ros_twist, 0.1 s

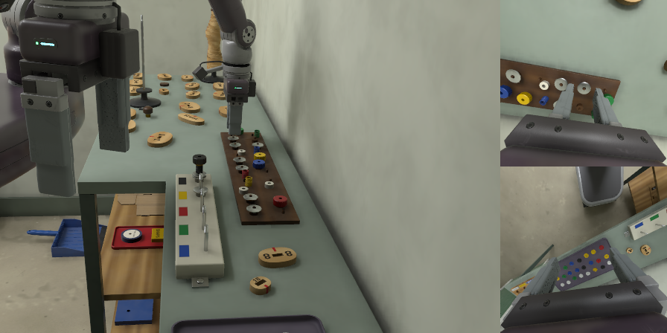R 353 -214 265, 0 0 -100, 0 100 0, 94. L 316 543 48, 0 -1 -100, -33 94 -1, 37. Base. Camera 572 -602 442, -17 91 -39, 98 20 5

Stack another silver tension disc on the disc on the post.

right_twist: {linear: {x: 0.000, y: 0.000, z: 0.000}, angular: {x: 0.00, y: 0.00, z: 0.00}}
right_gripper: {position: 0.094}
left_twist: {linear: {x: -0.003, y: -0.001, z: -0.007}, angular: {x: 0.00, y: 0.00, z: 0.00}}
left_gripper: {position: 0.037}
cmd_vel: {linear: {x: 0.000, y: 0.000}, angular: {z: 0.00}}
